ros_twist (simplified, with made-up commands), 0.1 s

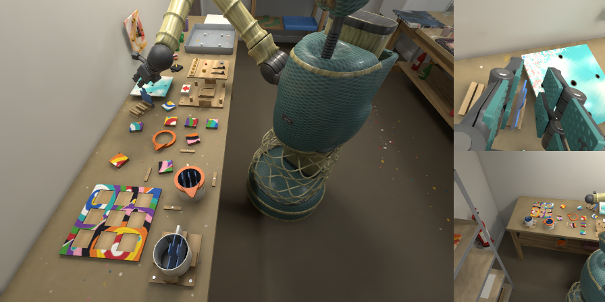R 655 -489 152, 20 -73 -66, -96 -27 1, 25. Base. Camera 902 419 682, -41 -50 -76, -78 62 1

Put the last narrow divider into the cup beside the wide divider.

twist: {linear: {x: 0.005, y: -0.035, z: -0.080}, angular: {x: 0.00, y: 0.00, z: 0.00}}
gripper: {position: 0.023}
cmd_vel: {linear: {x: 0.000, y: 0.000}, angular: {z: 0.00}}
